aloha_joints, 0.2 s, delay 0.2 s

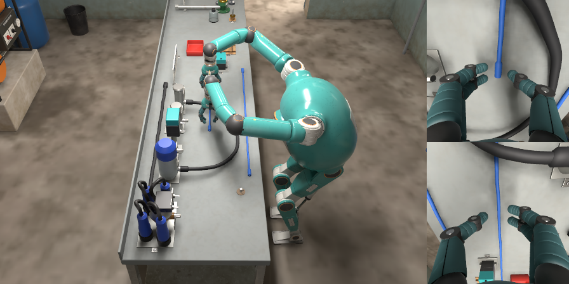R joints 122 75 -81 96 107 -94 48, 520 -248 1004, 0 -1 -100, 100 0 0, 34, tips 0 -26 145, 12 25 146, -12 25 146. L joints 120 34 -74 81 97 -94 74, 521 -22 956, 4 2 -100, -100 -1 -4, 34, tips 0 26 145, 12 -25 146, -12 -25 147. Torso joints 404. Base. Camera 491 1557 2357, 0 -71 -70, -100 0 0
[2.100, 0.599, -1.296, 1.412, 1.684, -1.643, 1.288, 0.27, 0.000, 0.026, 0.145, 0.012, -0.025, 0.146, -0.012, -0.025, 0.147, 2.128, 1.310, -1.419, 1.682, 1.866, -1.648, 0.842, 0.27, 0.000, -0.026, 0.145, 0.012, 0.025, 0.146, -0.012, 0.025, 0.146, 0.404, 0.000, 0.000, 0.000]

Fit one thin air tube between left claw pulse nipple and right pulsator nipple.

[2.045, 0.586, -1.316, 1.432, 1.637, -1.598, 1.284, 0.27, 0.000, 0.026, 0.146, 0.012, -0.025, 0.146, -0.012, -0.025, 0.147, 2.128, 1.310, -1.419, 1.682, 1.866, -1.648, 0.842, 0.27, 0.000, -0.027, 0.145, 0.012, 0.024, 0.147, -0.012, 0.024, 0.147, 0.404, 0.000, 0.000, 0.000]
